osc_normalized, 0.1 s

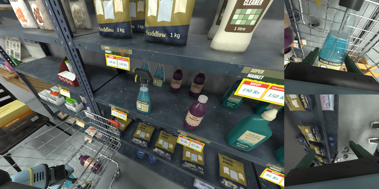R 272 -331 649, 49 20 -85, -87 9 -48, 110. L 275 533 514, 8 31 -95, -97 24 -1, 78. Base. Head 10 39. Camera 176 15 1370, 77 14 -63, 17 -98 0

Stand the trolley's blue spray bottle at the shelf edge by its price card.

[0.000, 0.000, 0.000, 0.000, 0.000, 0.000, -1.00, 0.000, 0.002, 0.056, 0.000, 0.000, 0.000, -0.07, 0.000, 0.000, 0.000, 0.000, 0.000]
